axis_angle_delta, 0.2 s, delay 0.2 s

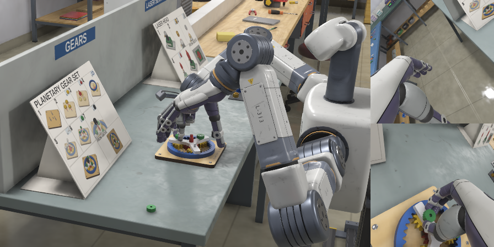R 532 -201 54, 1 0 -100, 49 -87 0, 17, tips 14 30 124, 24 62 125, 6 62 125, -9 40 61, -21 40 55. L 322 458 338, 0 0 -100, -100 0 0, 96, tips 15 12 123, 21 -106 124, 4 -106 125, -13 -107 122, -28 -104 102. Camera 42 1581 828, 24 -90 -37, -96 -27 5

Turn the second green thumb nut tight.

right position: 0.0 0.0 0.0; rotation: -0.01 0.01 -1.00 54.9; gripper: 0.2; thumb: 0.3 1.6 -0.5; index: -0.1 -0.7 -0.2; middle: 0.0 -0.8 -0.3; ring: 0.0 0.1 -0.4; little: 0.0 0.0 -0.3
left position: 0.0 0.0 0.0
